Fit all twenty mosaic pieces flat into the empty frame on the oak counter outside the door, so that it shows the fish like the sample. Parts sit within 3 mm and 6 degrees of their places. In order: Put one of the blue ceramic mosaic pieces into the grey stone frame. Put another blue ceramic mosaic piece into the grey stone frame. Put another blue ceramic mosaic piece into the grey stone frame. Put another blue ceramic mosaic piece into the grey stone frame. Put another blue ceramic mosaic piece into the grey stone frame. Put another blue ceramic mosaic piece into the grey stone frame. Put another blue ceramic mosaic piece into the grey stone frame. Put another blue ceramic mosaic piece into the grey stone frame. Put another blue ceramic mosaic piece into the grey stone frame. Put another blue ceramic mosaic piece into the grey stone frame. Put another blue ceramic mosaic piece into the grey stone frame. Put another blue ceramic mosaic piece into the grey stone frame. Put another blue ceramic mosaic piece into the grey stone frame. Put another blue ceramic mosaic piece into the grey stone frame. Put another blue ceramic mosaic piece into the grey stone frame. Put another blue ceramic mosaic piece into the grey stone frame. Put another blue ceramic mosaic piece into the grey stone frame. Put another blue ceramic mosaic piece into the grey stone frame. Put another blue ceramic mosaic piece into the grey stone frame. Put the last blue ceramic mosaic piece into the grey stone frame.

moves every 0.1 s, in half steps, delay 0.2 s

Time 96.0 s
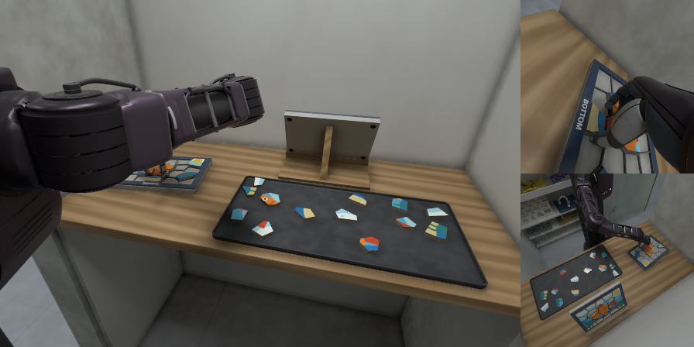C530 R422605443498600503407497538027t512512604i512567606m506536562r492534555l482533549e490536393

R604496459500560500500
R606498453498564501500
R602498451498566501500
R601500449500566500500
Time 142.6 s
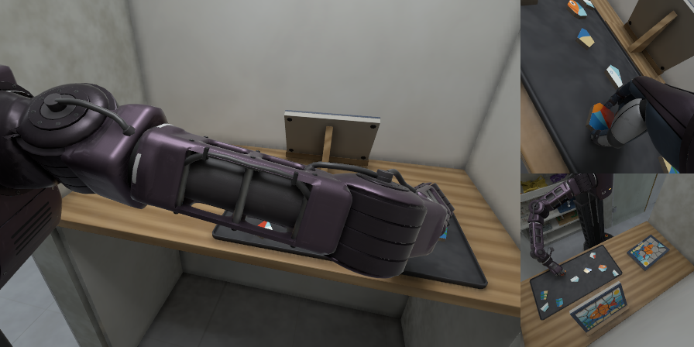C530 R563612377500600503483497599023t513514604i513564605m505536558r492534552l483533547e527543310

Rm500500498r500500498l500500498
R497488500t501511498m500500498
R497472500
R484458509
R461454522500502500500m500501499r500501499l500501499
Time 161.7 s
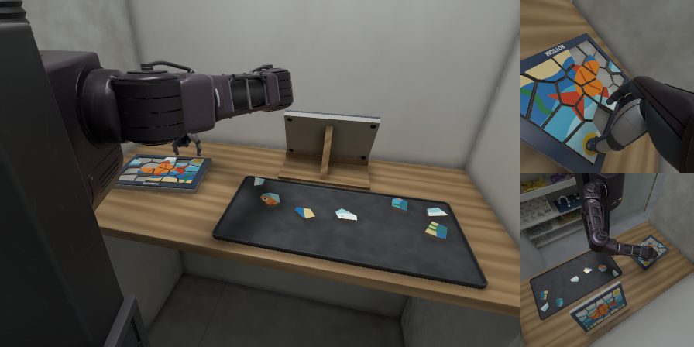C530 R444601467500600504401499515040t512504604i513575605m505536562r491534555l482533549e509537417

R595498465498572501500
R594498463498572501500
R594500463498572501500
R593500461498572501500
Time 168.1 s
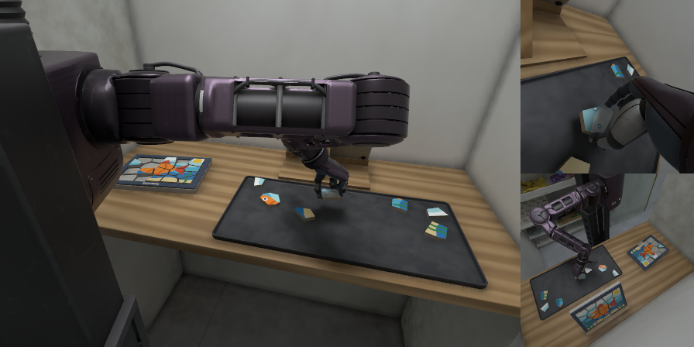C530 R546602410502600500599498512029t513511604i513567605m505536554r492535548l482534544e538527349

R394500576501432502500
R393500574501432502500
R390498571501430502500
R389498570500430500500
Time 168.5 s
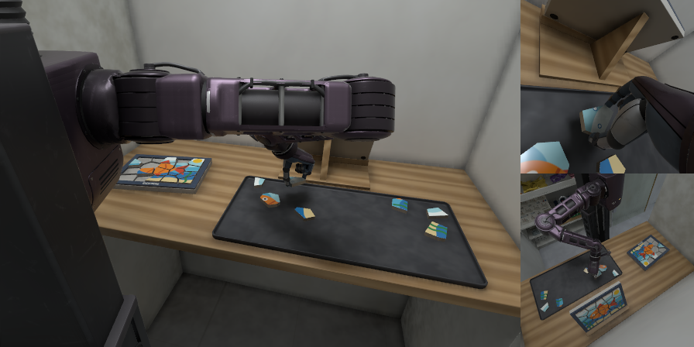C530 R523601428502600501580498561029t513511604i513567605m505537553r492536547l482535543e538530360

R389500567500430500500e490512566
R388500565500432500500e484512571
R387500561501432502500e479508572
R387500558501432502500
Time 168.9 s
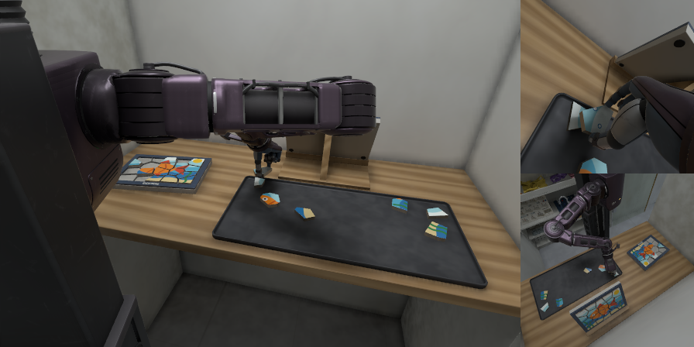C530 R501600442501600502542498591029t513511604i513567605m505537553r492536547l482535543e536534373

R387498555501432502500
R386498554500432500500
R383500551500432500500
R380500550501430502500
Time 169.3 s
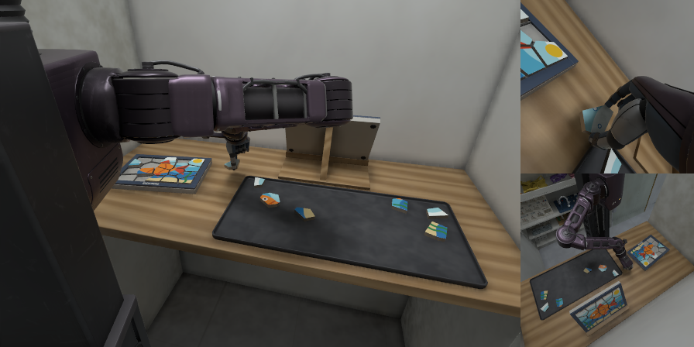C530 R478601454500600502496498600029t513511604i513567605m505537553r492536547l482535543e531536388

R378498547500430503500e441488586
R378498544500432503500
R378498542500432500500
R379500539500432500500
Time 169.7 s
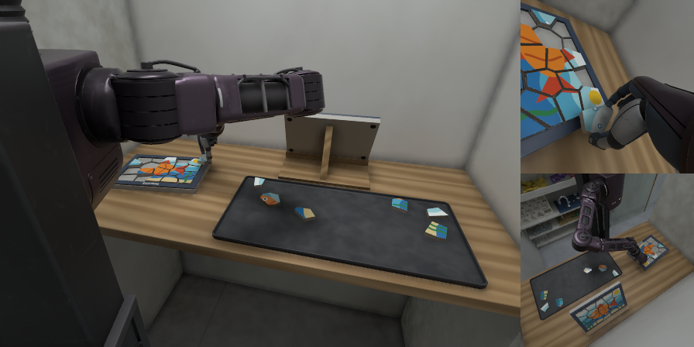C530 R454601463499600501450498586029t513511604i513567605m505537553r492536547l482535543e521536405

R377498537500432500500
R376498536501432502500
R374498533501432502500
R377502527501434502500
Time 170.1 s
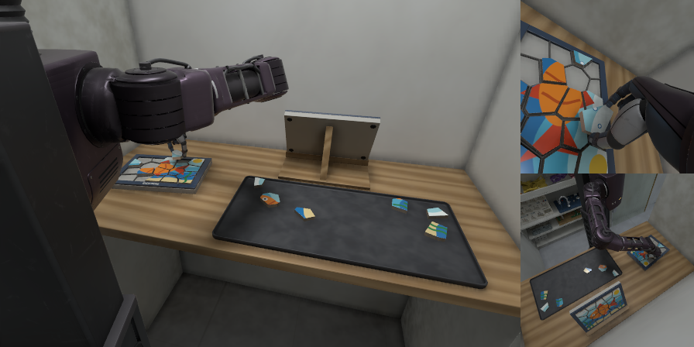C530 R430601471499600500416499554029t513511604i513567605m505537553r492536547l482535543e503533422

R383506522501438502500
R406516516501450502500
R440524509501468502500
R470522502503484500500
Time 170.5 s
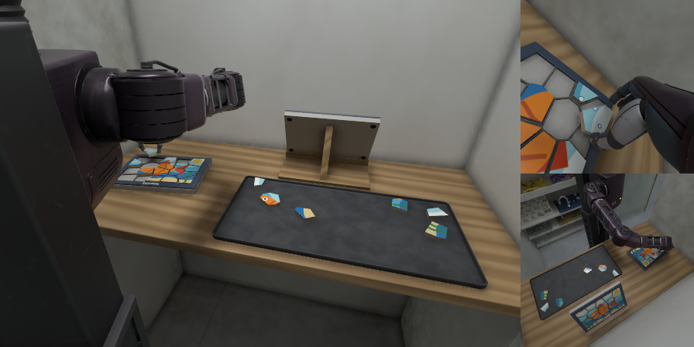C530 R409601477498600499402498517029t513511604i513567605m505537553r492536547l482535543e479542431

R489512499502494499500
R499502498502498499500
hold
hold
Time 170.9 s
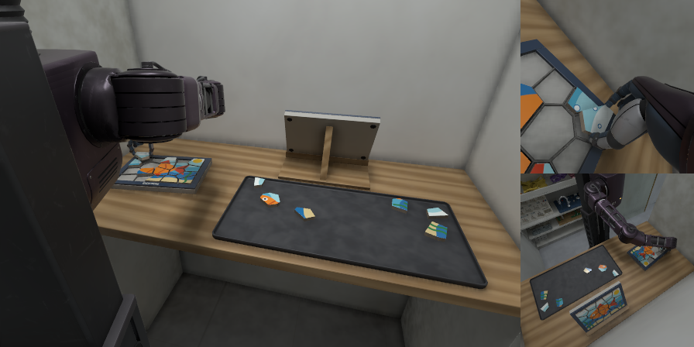C530 R400605478498600499400498502029t513511604i513567605m505537553r492536547l482535543e467547432

hold
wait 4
R500508497
R502514499497500500500
R502514499
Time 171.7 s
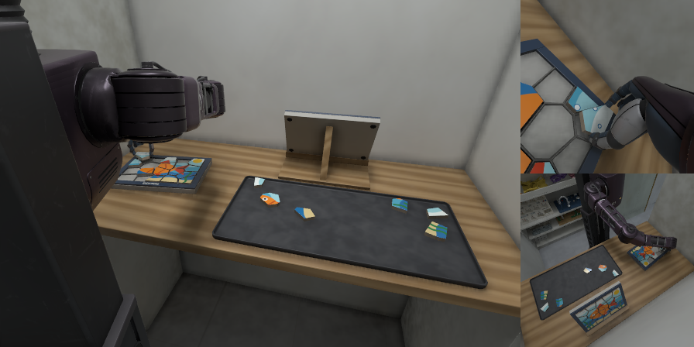C530 R401605478498600499400498502029t513511604i513567605m505537553r492536547l482535543e467547432

R499508498t500509499i500492499
Rt500503500i500497500
Rt500499500i500501500
Rt500497500i500503500
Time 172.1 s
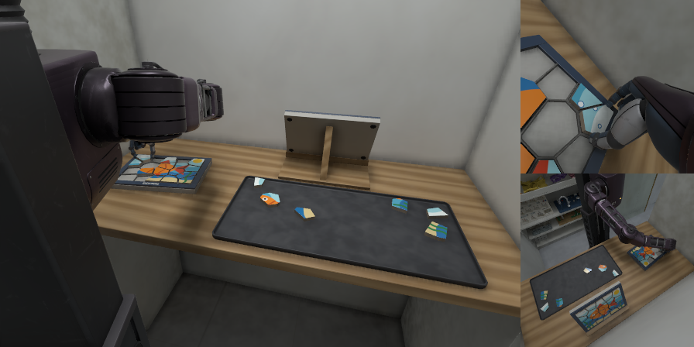C530 R401608478498600498400498502029t512510604i513567605m505537553r492536547l482535543e466549431

Rt500495500i500504500
hold
Rt500498500i500503500m500499503r500500501l500498502
Ri500501500m500499506r500498505l500499502
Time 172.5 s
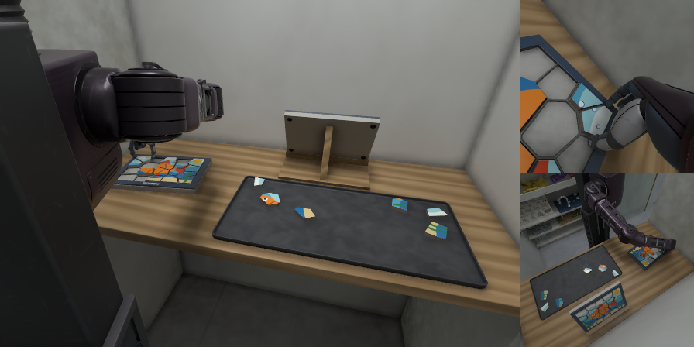C530 R401608478498600498400498502035t512506604i513571606m505537553r492536547l482535543e466549431

Rm500499506l500498504
Rm500500505r500499503
Rt500501500m500500504r500500502l501498503
Rr500500502l501499502
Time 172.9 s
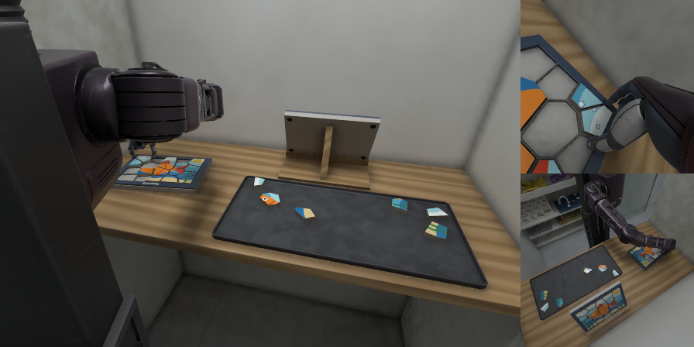C530 R401608478498600498400498502037t512505604i513572606m505536559r492534552l481533546e466549431

hold
Rr500500502l500500501
R499490498
R499472498
R510460494t500505500i500496500l500501501e527470504
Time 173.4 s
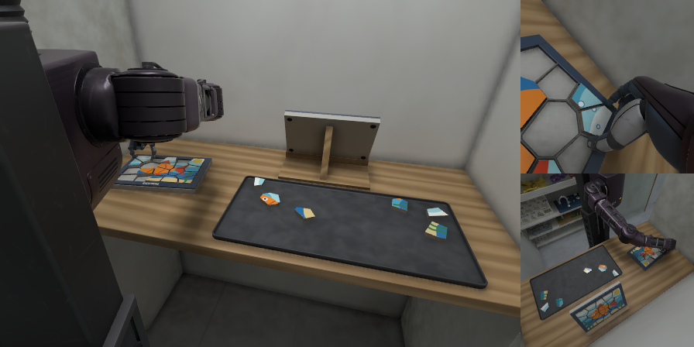C530 R401608478498600498400498502036t512506604i513572606m505536562r492534555l482532549e466549431

R534464485500502500500
R570476475500506500500i500496500
R604488462500508500500t500504500i500496500
R625494456500508500500t500504500i500496500e630486459
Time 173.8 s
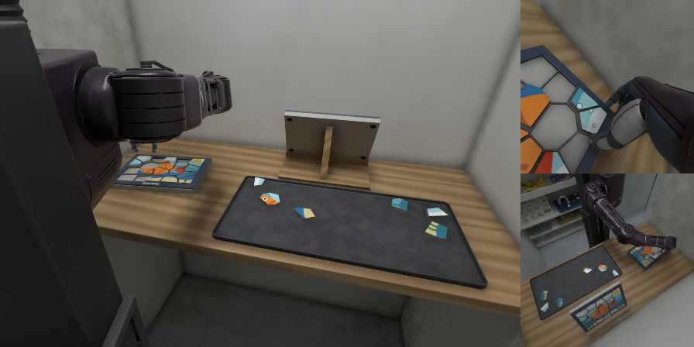C530 R405602476498600498400498503030t512510604i513569606m505536562r492534555l482533550e471544432

R631498453500506500500t500502500e625482450
R629500452500506500500t501507499i501492499m500500499r500500499l500500499
R628500453499508498500t500501500i500497500m500501500r499500500l501500500
R631500453499508498500i500501500m500500501r500500501
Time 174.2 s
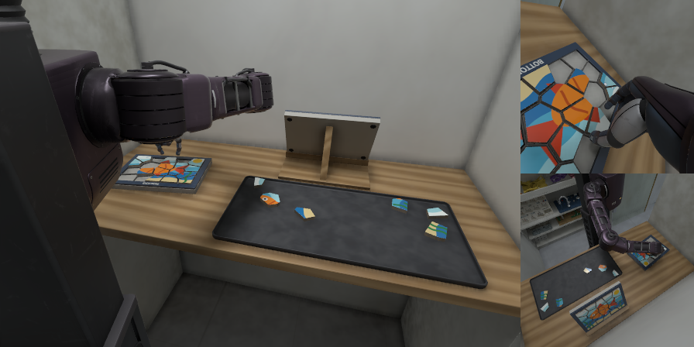C530 R430601468497600500400497508024t513514604i513565606m505536562r492534555l482533550e496541425

R631500453500508500500m500500501r500500501l500500501
R631500453500508500500e580490415
R629500455499506498500e570482413
R629502455499506498500
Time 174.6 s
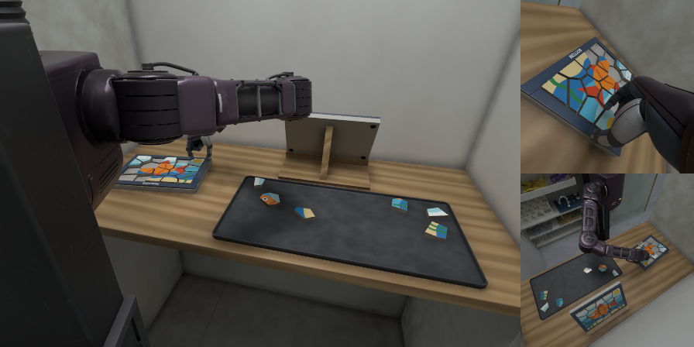C530 R456601459497600500401497514023t513515604i513564605m505536562r492534556l482533550e517540410

R629508452500508500500
R622514456500508500500
R614524459499506498500
R589530470499506498500
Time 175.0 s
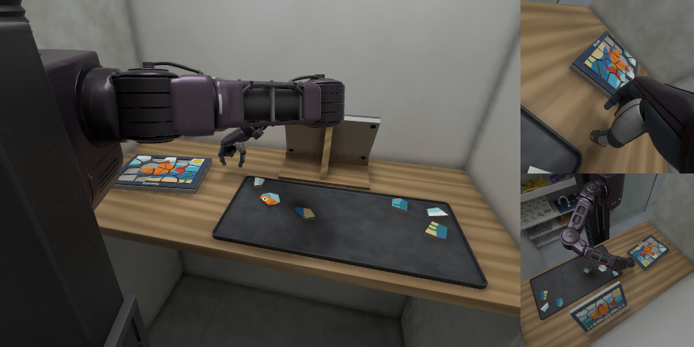C530 R482602450497600501402497519023t513514604i513564605m505536562r492534556l482533550e529537392

R559532480
R528524490
R509512495
hold
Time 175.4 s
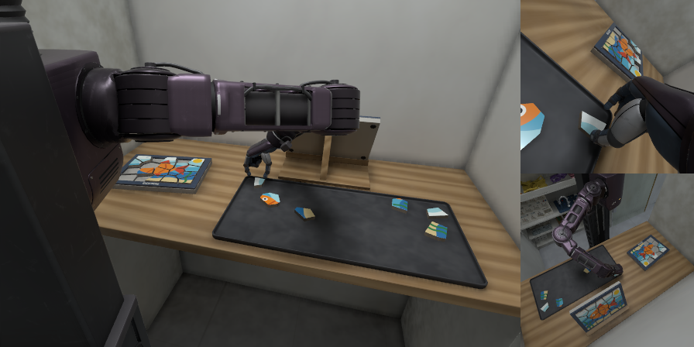C530 R499607444497600500403497522023t513514604i513564605m505536562r492534556l482533550e533538382

R497500500
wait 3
R497506500
R497514500
R497520500
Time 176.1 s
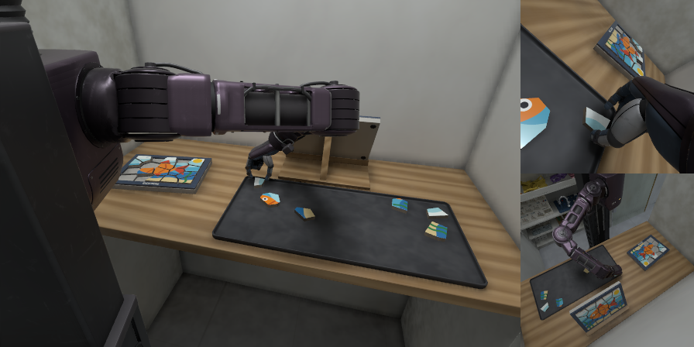C530 R500608444498600500403498522023t513514604i513564605m505536562r492534556l482533550e533538382

R499518498502500499500
R500512500
hold
hold
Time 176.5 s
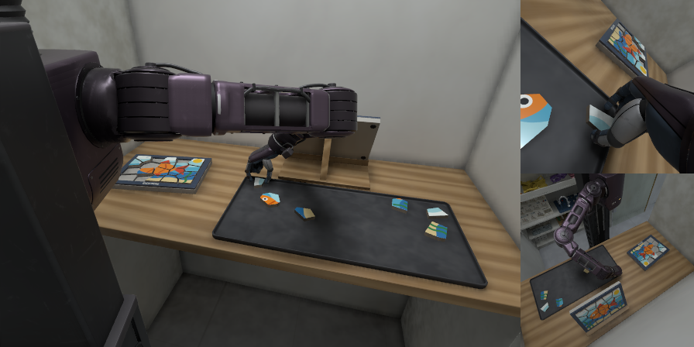C530 R499612444498600500403498522023t513514604i513564605m505536562r492534556l482533550e533539383

Rt500506500i500495500
hold
R499498498i500495500
Rt500504500i500495500
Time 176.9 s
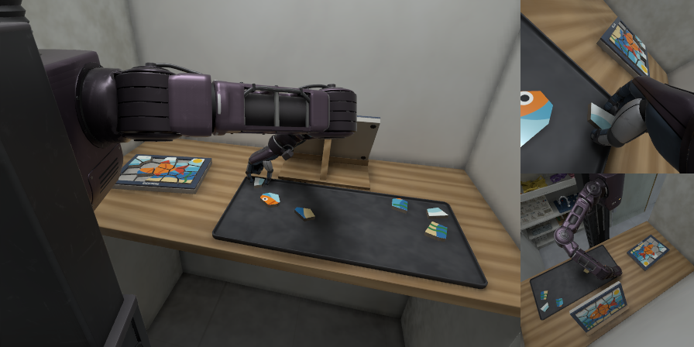C530 R500613444498600501403498522022t513516605i513563605m505536562r492534556l482533550e533540383

Rt500504500i500495500
Rt500500499i500499500
Rt500504499i500495499m500500499r500500499l500500499
Rt501509498i501490497m500500497r500500497l501500498
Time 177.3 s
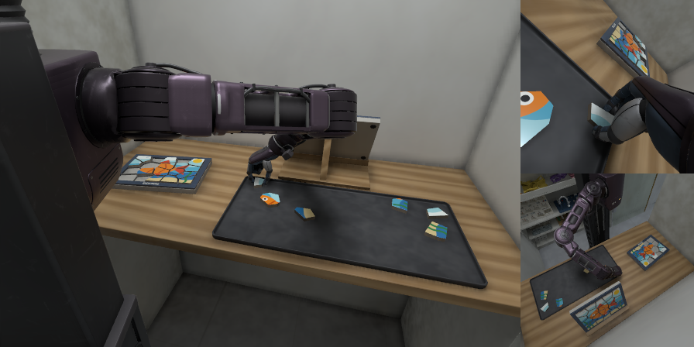C530 R500612444498600501403498522014t513521605i513558606m505536562r492534556l482533550e533540383

Rt501511498i501489497
Rm500500497l501500498
Rt501511498m500500497r500500498l501500498
Rr500500498
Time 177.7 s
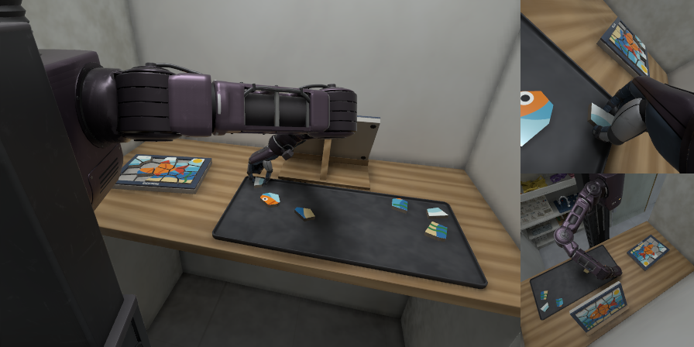C530 R500612444498600501403498522013t513521604i513556605m505536560r492534553l482533548e533540383

Rm500500497r500500498l500500498
hold
R497488500m500500497r500500498l500500498
R497472500
R484458503500508500500m500501498r500500498l500501498
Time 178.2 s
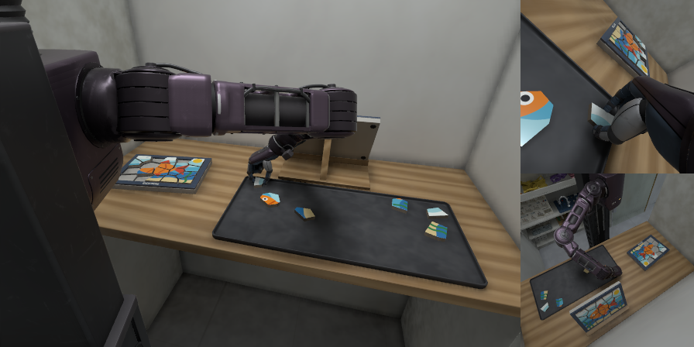C530 R500612444498600501403498522013t513521605i512556605m505536555r492533551l482533546e533540383

R461454512500522500500
R430460525500536500500e501482504
R403468534500550500500t500511497r500501499l500501499
R389476538500558500500
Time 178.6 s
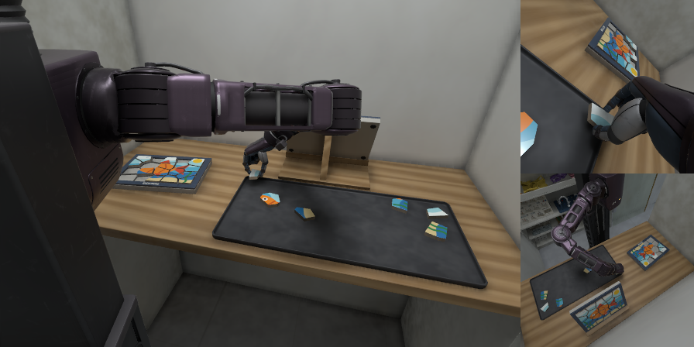C530 R497606445498600501404498529013t513521605i512556605m505537553r492533549l482534544e534537382

R389484538500558500500
R393492537500556500500
R390498537500556500500r499501499
R386500538501560502500
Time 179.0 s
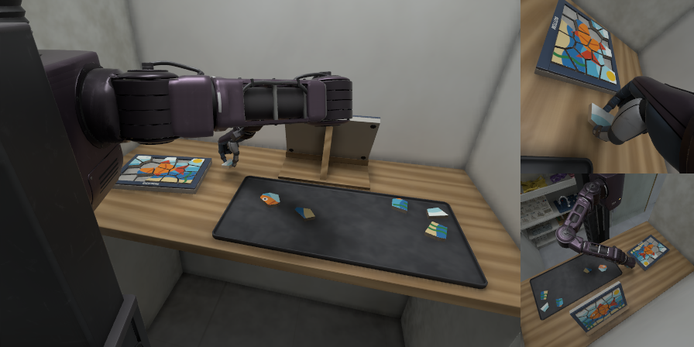C530 R474601454500600501423499564013t512522604i512557605m505537553r492534548l482535543e531535388

R380498543501564502500
R372498547501570502500
R368498548502572499500
R365500548502574499500e351534606
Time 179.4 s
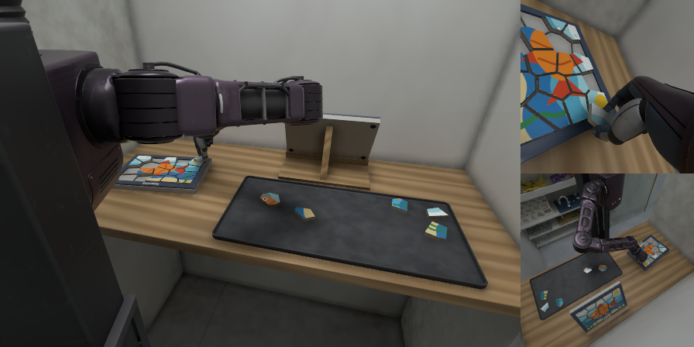C530 R452600462500600501455499589013t512522604i512557605m505537553r491535547l482535543e521541404

R369504547500570500500e339498598
R380508540500566500500e340476579
R400514534502556499500e348466559
R431522521500538497500e389474533
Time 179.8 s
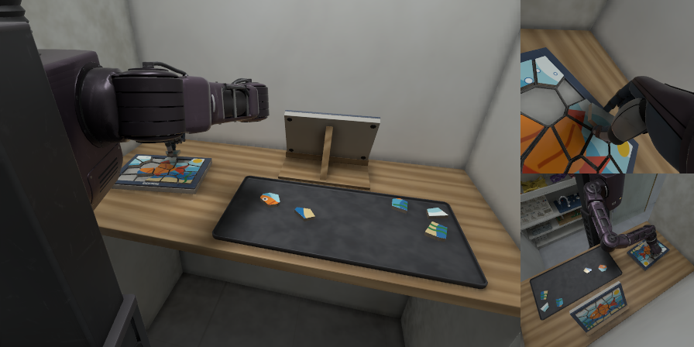C530 R426601471500600500502500600013t512522604i512557605m505537553r491535547l482535543e494547424

R463524512502522499500e432486515
R485514504
R496504498500502500500
hold
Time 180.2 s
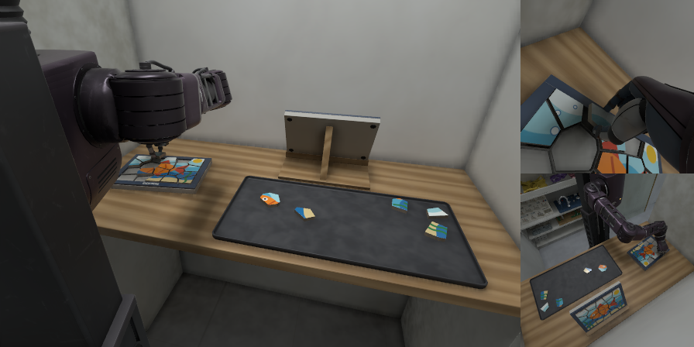C530 R413605476501600501526499597013t512522604i512557605m505537553r491535547l482535543e471542433

hold
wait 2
R497508497502502499500
R497514497502504499500e490502501
R497514497e487492503
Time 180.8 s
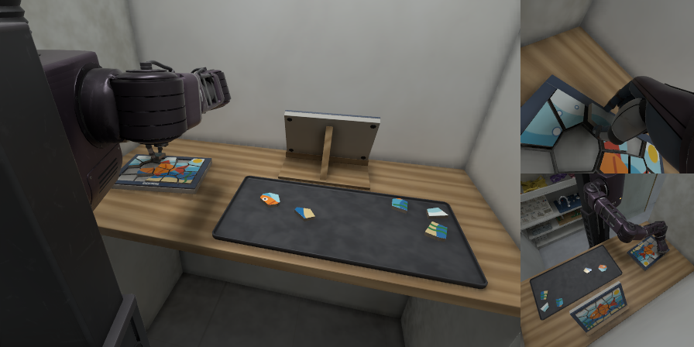C530 R413605476501600501526499597013t512522604i512557605m505537553r491535547l482535543e470542433

R499506498t500508498i501492498r500501500e494486502
Rt500503500i500497500e494492502
Rt500499500i500501500r500499500
Rt500497500i500503500r500499500
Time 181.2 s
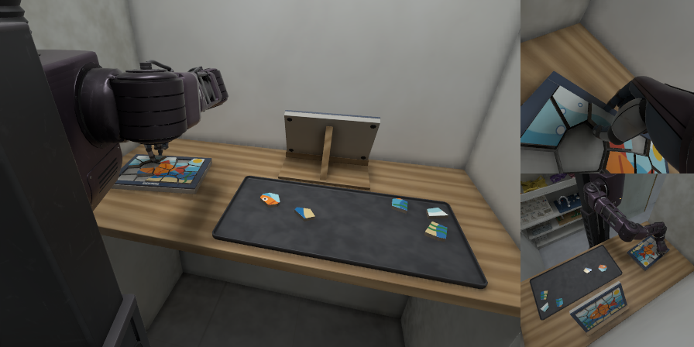C530 R413608476501600501527499596013t512521604i512557605m505537553r491535547l482535543e468541433

Rt500496500i500504500
Rt500497500
Rm500499502r500500501l500500501
Rm500500505r500501504l500499504
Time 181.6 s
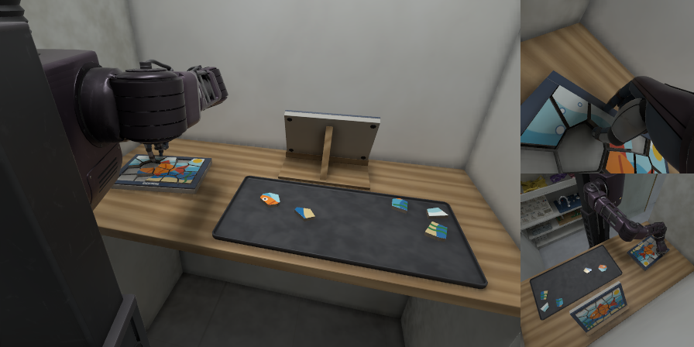C530 R413608476501600501527498596018t512518605i512560605m505537553r491535547l482535543e468540433

R499500498t501500500m500499506r500500504
Rm500500505l500499502
Rm500500504r500498503l501499503
Rm500500502r500498503l501499503
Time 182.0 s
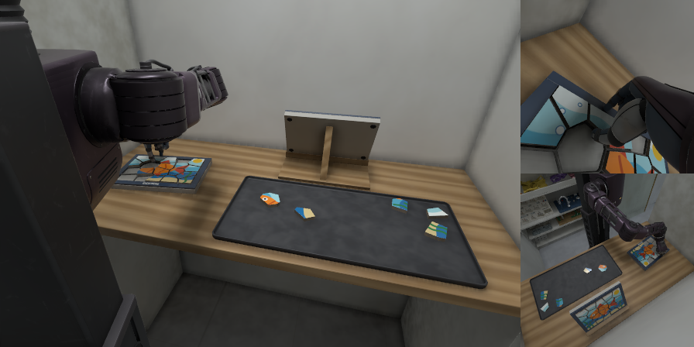C530 R413608476501600501527498596020t512517605i512561605m505537558r491535550l482534546e468540433

Rm500500502
Ri501500500r500500501
R499488498r500501501
R499472498e497464505
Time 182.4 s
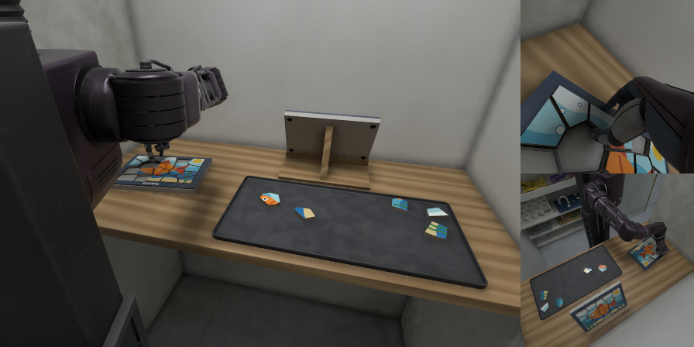C530 R413608476501600501527498596020t513517605i512561605m505536561r492533554l482533549e468540433

R512460495502502499500t500491500i500509500e505444506
R536462490502504499500r500500501l500500501e521436503
R571474482500508500500t500493500
R607488476500512500500
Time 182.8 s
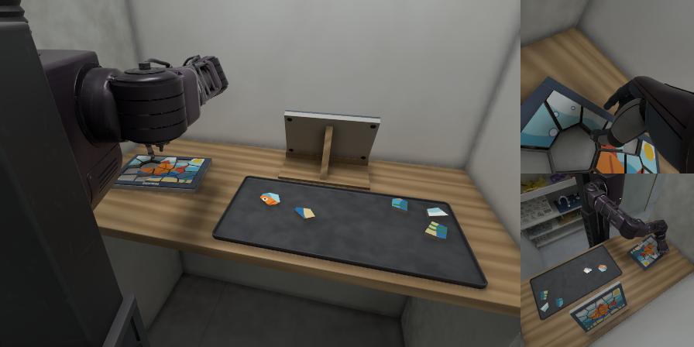C530 R415603475501600502528498596026t513513605i513566606m505536562r492534555l482533549e468535434

R628496469500516500500
R634500467499518498500
R631500463499520498500
R630500462499522498500
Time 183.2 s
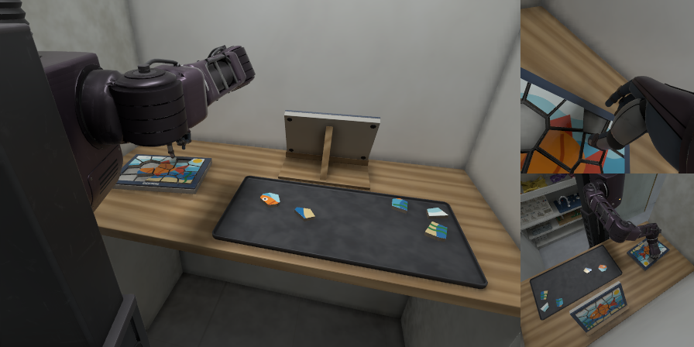C530 R433601471501600502535497594033t513508605i513570606m505536562r492534556l482533550e484529431

R631498461500522500500
R630498459500522500500
R630498456500524500500
R626500455499526498500
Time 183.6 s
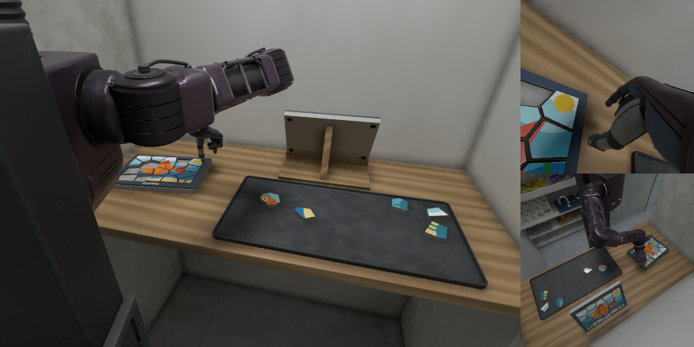C530 R460601464501600502548498588033t513508605i513570606m505536562r492534556l482533550e506529420

R628500453499528498500
R626500452499530498500
R624498449500532500500
R625498447500532500500
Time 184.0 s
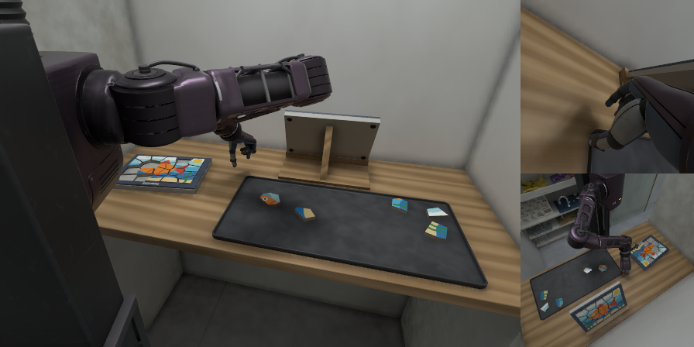C530 R486601456501600501562498578033t513508605i513570606m505536562r492534556l482533550e523530403

R624500446502532499500
R624500443500534497500
R623500441499536498500e525496411
R620498441500538500500e518498415
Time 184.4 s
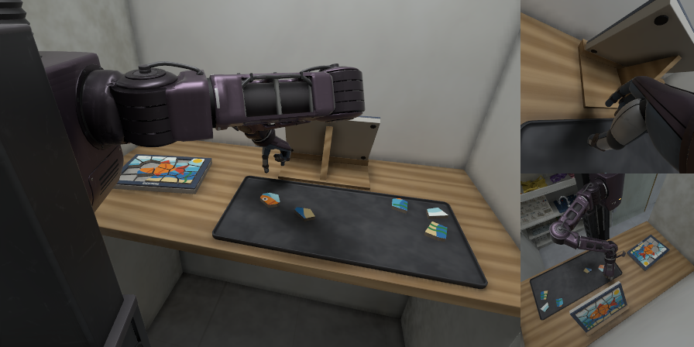C530 R515601444501600502580498560033t513508605i513570606m505536562r492534556l482533550e534531382

R619498440500540500500
R621500436499540498500
R620498434499542498500
R618498433500542497500
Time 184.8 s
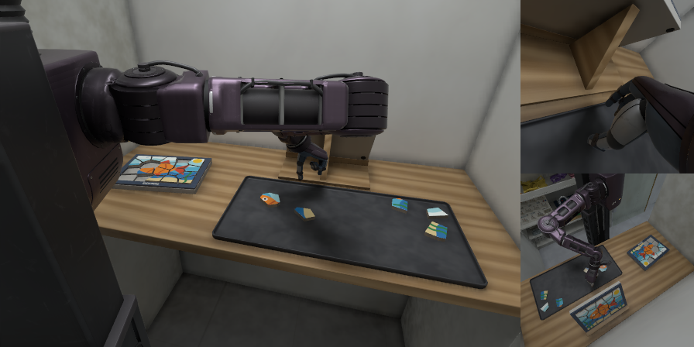C530 R539600432501600501593499537033t513508605i513570606m505536562r492534556l482533550e538531365

R617500431500544497500
R617500431500546497500
R614498428500546500500e498508478
R613498426500548500500e498508486
